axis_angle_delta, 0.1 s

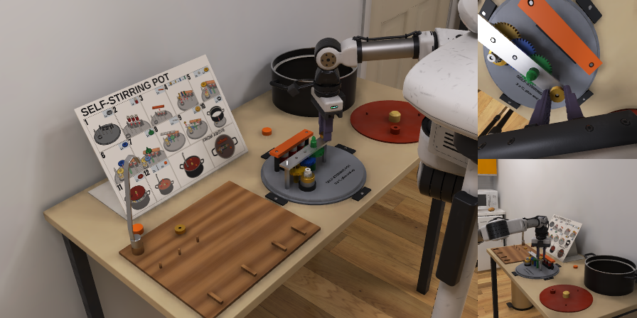R 651 -91 101, 0 0 -100, 89 -46 0, 23. Base. Camera -193 831 835, 67 -50 -54, -63 -78 -6

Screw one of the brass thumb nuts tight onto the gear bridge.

position: 0.0 0.0 0.1; rotation: -0.02 0.01 -1.00 1.1; gripper: 3.3
base: 0.0 0.0 0.0
